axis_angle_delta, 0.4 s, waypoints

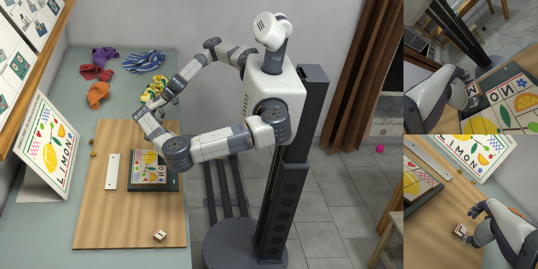R 481 -255 892, 1 1 -100, 100 8 1, 51, tips 15 14 124, 24 80 126, 6 80 126, -10 40 66, -21 39 60. L 415 -19 886, 0 0 -100, 100 0 0, 30, tips 15 -24 124, 23 -70 125, 7 -70 125, -10 -43 56, -22 -42 51. Base. Camera 471 1316 2029, -11 -79 -61, -99 8 7

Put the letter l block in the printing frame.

right position: -0.1 -0.5 -2.6; rotation: 0.00 0.07 -1.00 6.8; gripper: 5.1; thumb: 0.0 0.0 0.0; index: 0.0 0.1 0.0; middle: 0.0 0.1 0.0; ring: 0.0 0.0 0.0; little: -0.1 0.0 0.0
left position: 0.0 -0.1 -0.3; rotation: 0.03 -0.54 -0.84 0.2; gripper: 1.6; thumb: 0.1 -1.6 -0.4; index: -0.1 0.8 -0.2; middle: 0.0 0.8 -0.3; ring: 0.0 0.0 0.0; little: 0.1 0.1 0.1
base: 0.0 0.1 0.0
